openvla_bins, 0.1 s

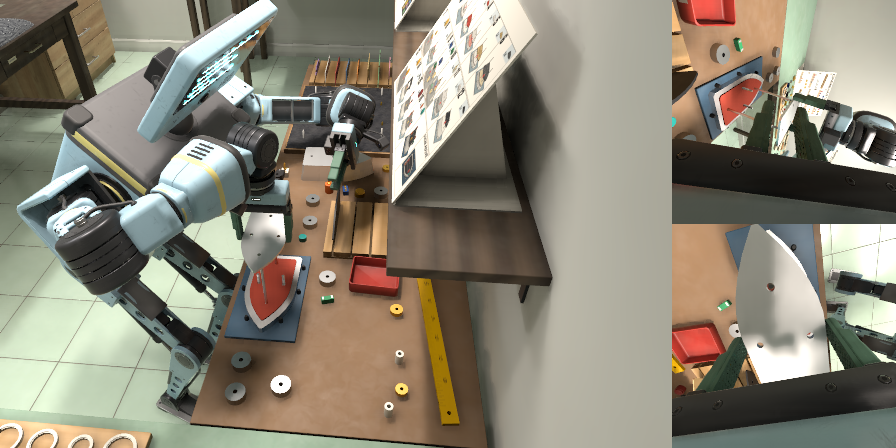R -145 20 1038, 1 77 64, -100 -5 7, 89. L -3 -97 1142, -25 85 -46, -15 -50 -85, 24. Base. Camera 862, -1 -76 -65

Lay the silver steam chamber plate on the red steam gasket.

128 130 130 128 127 129 181 128 128 128 128 128 128 55 128 128 128
